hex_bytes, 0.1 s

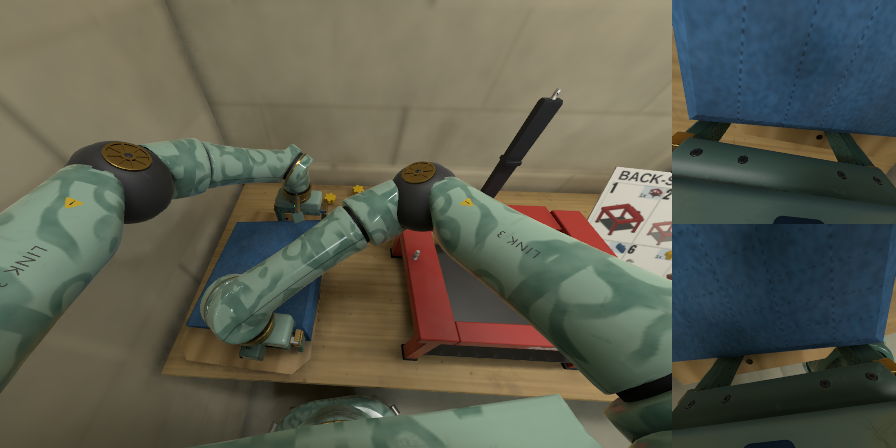R -131 519 103, 1 100 -1, 99 -1 -12, 110. L -93 518 411, 0 100 2, -99 0 11, 110. Base. Camera 564, 0 78 62, 100 0 0

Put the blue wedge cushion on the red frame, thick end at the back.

8158047937FF8007F40007E68137938088097EA000800800800
